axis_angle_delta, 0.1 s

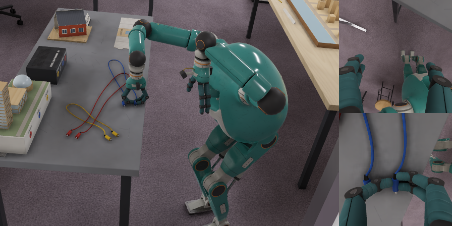R 495 -80 879, 0 0 -100, -100 8 0, 5, tips 0 -12 128, 12 9 130, -12 11 130. L 370 277 1121, 0 0 -100, 0 -100 0, 126, tips 0 75 145, 12 -74 147, -12 -74 147. Base. Camera 988 1412 1951, -34 -74 -58, -93 35 10

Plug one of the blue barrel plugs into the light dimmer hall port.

right position: 0.0 0.0 0.8; gripper: 0.0; thumb: 0.0 1.1 -0.7; index: 0.0 -0.9 -0.5; middle: 0.0 -1.1 -0.6
left position: 0.0 0.0 0.0
